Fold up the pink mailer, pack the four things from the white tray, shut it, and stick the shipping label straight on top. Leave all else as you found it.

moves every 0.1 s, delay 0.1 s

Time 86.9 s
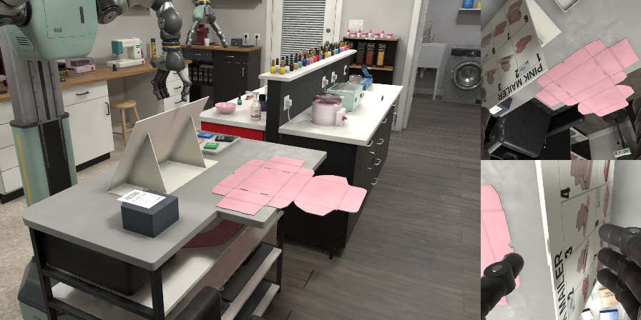C521 R444574581500600500410500545066t500457645i523541647m500541647r477541647e375474561 L466541657512596473592500539126t500576645i523426647m500426647r477426647e420473741

L494503503498481499500
L494503503498482499500e498502504
L494504502498482499500e498500502
L494504502498481498500
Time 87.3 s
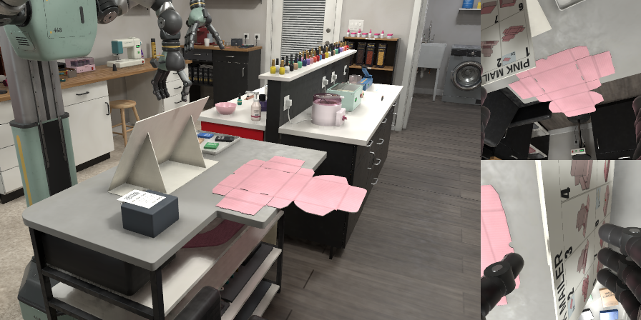C521 R444574582500600500410500545066t500457645i523541647m500541647r477541647e375474561 L464543658521595475577500564126t500576645i523426647m500426647r477426647e419475744

L494503502498481498500
L495503502499482499500
L496502501500489499500
hold
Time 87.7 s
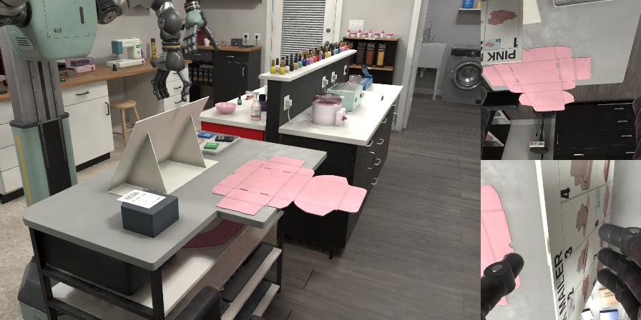C521 R444574582500600500410500545066t500457645i523541647m500541647r477541647e375474561 L463545659529594480558500582126t500576645i523426647m500426647r477426647e419475743

hold
hold
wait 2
R498499499 L497498499
R497500498
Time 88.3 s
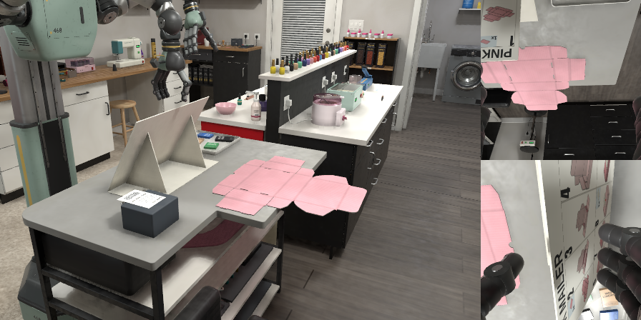C521 R444574582500600500410500545066t500457645i523541647m500541647r477541647e375474561 L463545659530593480557500582126t500576645i523426647m500426647r477426647e419475743

L497498499
hold
R499499500
hold
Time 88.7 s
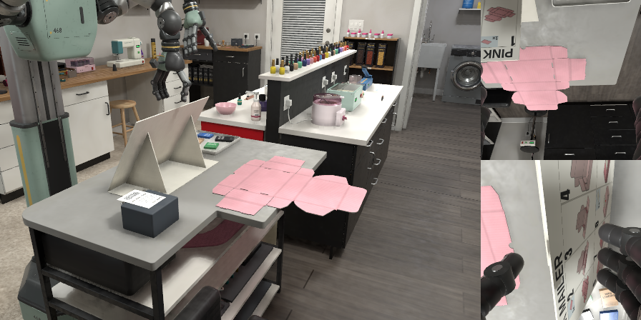C521 R444574581500600500410500545066t500457645i523541647m500541647r477541647e375474560 L462545659530593480557500582126t500576645i523426647m500426647r477426647e419475743

R498499500 L497501501499494499500
L495503501499486499500
L496502501499488499500
hold
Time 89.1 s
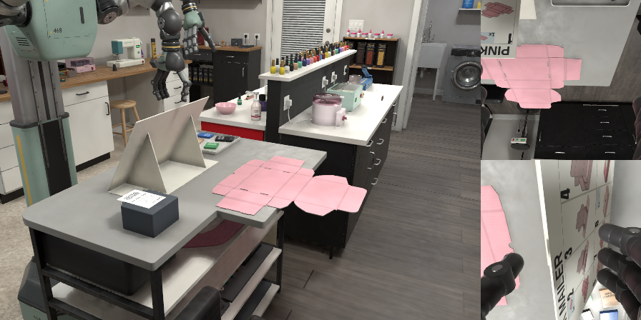C521 R444574581500600500410500545066t500457645i523541647m500541647r477541647e375474560 L462546660533593483545500589126t500576645i523426647m500426647r477426647e419474742

hold
L498499500
R498500500
R499507500
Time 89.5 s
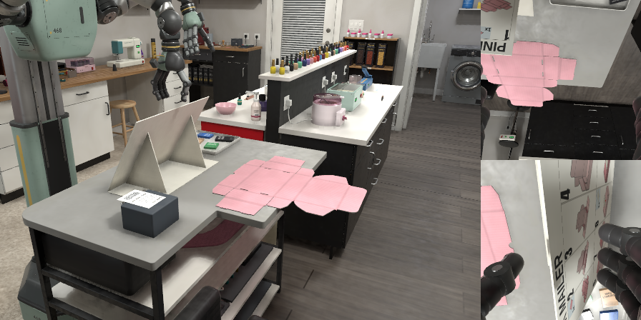C521 R444574581500600500410500545066t500457645i523541647m500541647r477541647e375474560 L461546660533593483545500589126t500576645i523426647m500426647r477426647e419475743

R499517500
R499522500
R500523500
R500522500e507520500
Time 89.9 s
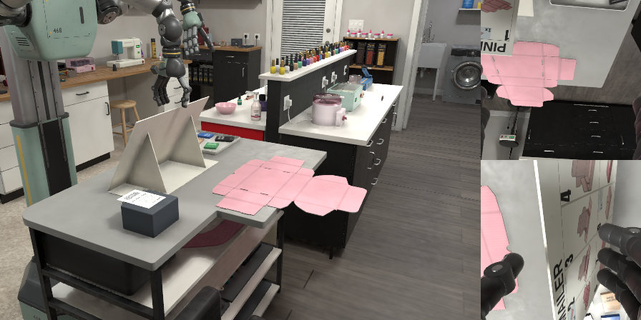C521 R444582581500600500410500545066t500457645i523541647m500541647r477541647e378479561 L461546660533593483545500589126t500576645i523426647m500426647r477426647e419475742

R499522501e507521500
R499514500
hold
hold
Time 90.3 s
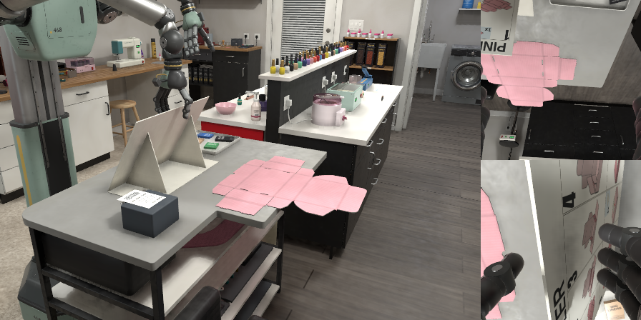C521 R445590582500600500410500545066t500457645i523541647m500541647r477541647e379485560 L462546660533593483545500589126t500576645i523426647m500426647r477426647e419474743

R498499500
hold
Rt500503500i500497500m500497500r500497500
Rt500505500i500495500m500495500r500495500
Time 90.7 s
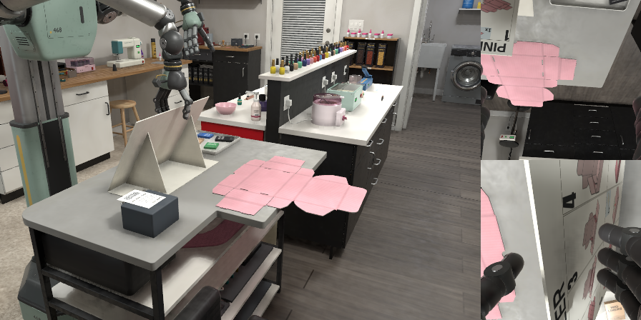C521 R445590582500600500410500545064t500458645i523540647m500540647r477540647e379485560 L461546660533593483545500589126t500576645i523426647m500426647r477426647e419474743

hold
Rt500505500i500495500m500495500r500495500
Rt500505500i500495500m500495500r500495500
Rt500505500i500495500m500495500r500495500
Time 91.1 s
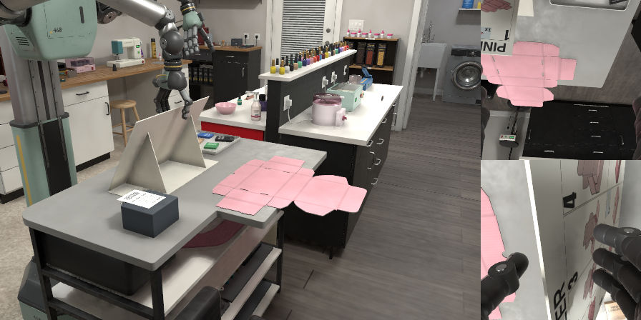C521 R445590582500600500410500545055t500462645i523535647m500535647r477535647e379485560 L461546660533593483545500589126t500576645i523426647m500426647r477426647e419474742

Rt500505500i500495500m500495500r500495500
Rt500505500i500495500m500495500r500495500
Rt500505500i500495500m500495500r500495500
Rt500506500i500495500m500495500r500495500
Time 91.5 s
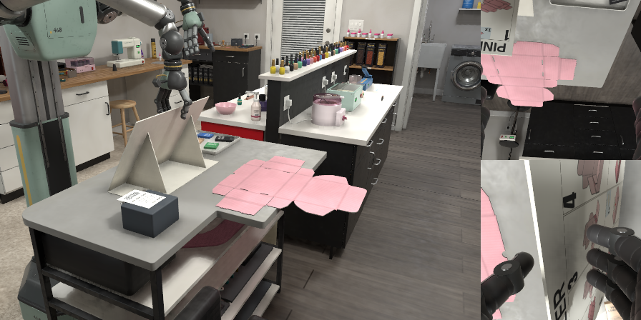C521 R445590582500600500410500545044t500468645i523529647m500529647r477529647e379485560 L461546660533593483545500589126t500576645i523426647m500426647r477426647e419474742

Rt500506500i500495500m500495500r500495500
Rt500506500i500495500m500495500r500495500
Rt500506500i500495500m500495500r500495500
Rt500506500i500495500m500495500r500495500
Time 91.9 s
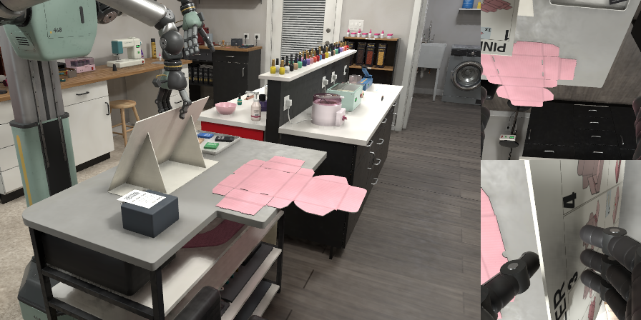C521 R445590582500600500410500545032t500474645i523524647m500524647r477524647e379485560 L461546660533593483545500589126t500576645i523426647m500426647r477426647e419474742

Rt500506500i500495500m500495500r500495500
Rt500506500i500495500m500495500r500495500
Rt500506500i500495500m500495500r500495500
Rt500506500i500495500m500495500r500495500
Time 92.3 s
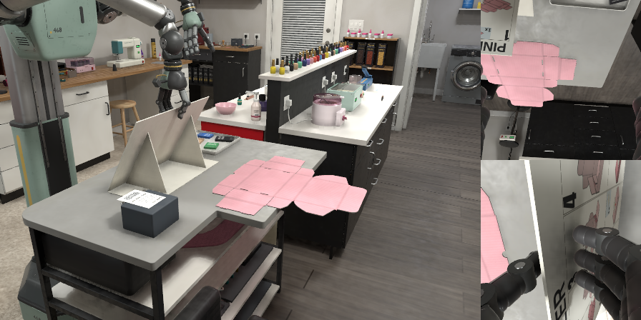C521 R445590582500600500410500545020t500480645i523518647m500518647r477518647e379485560 L461546660533593483545500589126t500576645i523426647m500426647r477426647e419474742

Rt500506500i500495500m500495500r500495500
Rt500506500i500495500m500495500r500495500
Rt500506500i500495500m500495500r500495500
Rt500506500i500500499m500500499r500495500
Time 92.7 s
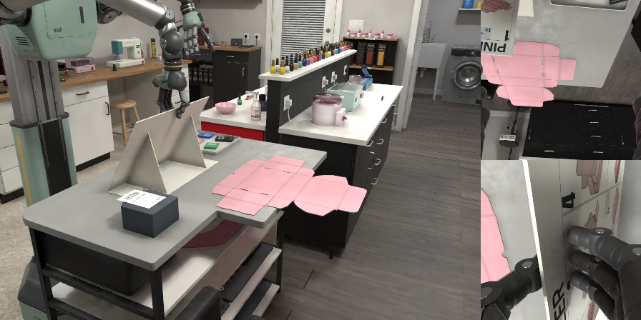C521 R445590582500600500410500545009t500487645i523513647m500513647r477513647e379485560 L461546660533593483545500589126t500576645i523426647m500426647r477426647e419474742

Rt500506500i500501500m500501500r500494500
Rt500503498i500498499m500498499r500498499
Rt500510495i500493498m500493498r500494497
Rt500517490i500489496m500489496r500489494
Rt500520489i500488496m500488496r500487494
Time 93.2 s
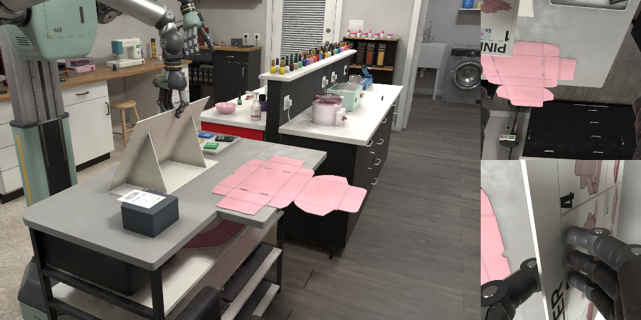C521 R445590582500600500410500544003t500490644i523512646m500511646r477511647e379485560 L461546660533593483545500589126t500576645i523426647m500426647r477426647e419474742

hold
hold
Rt500518490
hold
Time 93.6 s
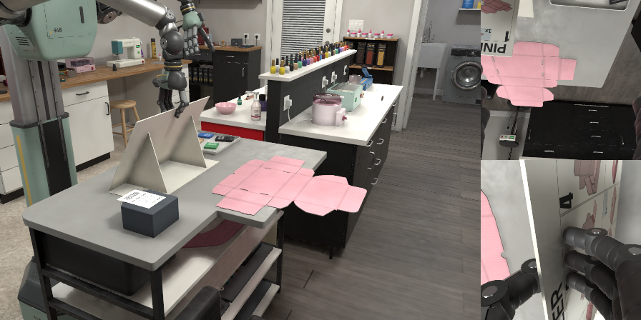C521 R445590582499600500411499545001t500491644i523511646m500510646r477510646e379485561 L461546660533593483545500589126t500576645i523426647m500426647r477426647e419474742

R500499499
hold
hold
hold
R495496501
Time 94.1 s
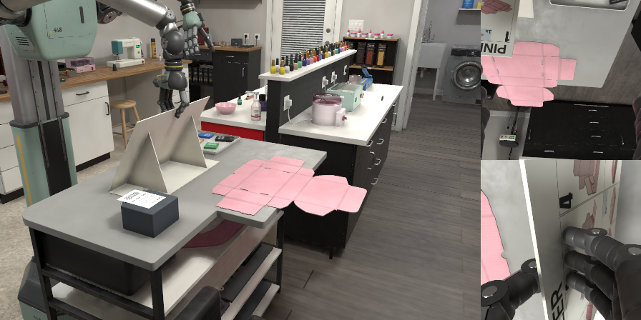C521 R445590582499600500411499545001t500491644i523510646m500510646r477510646e379485561 L461546660533593483545500589126t500576645i523426647m500426647r477426647e419474742

R491494503
R489493504
R489493504
R492495502
